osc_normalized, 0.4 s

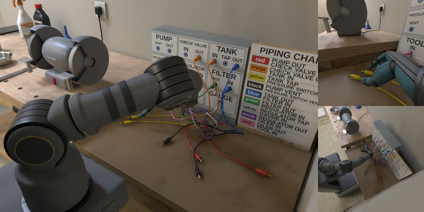R 482 123 52, -47 54 -70, 68 73 9, 17, tips 13 19 105, 13 60 106, 5 36 62. Base. Camera -118 -407 550, 69 51 -51, 59 -81 -1

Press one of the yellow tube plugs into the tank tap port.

[-0.126, 0.142, -0.175, 0.001, 0.002, 0.030, 0.58, 0.000, 0.000, 0.000, 0.000, 0.000, 0.000, 0.000, 0.000, 0.000, 0.000, 0.000, 0.000]
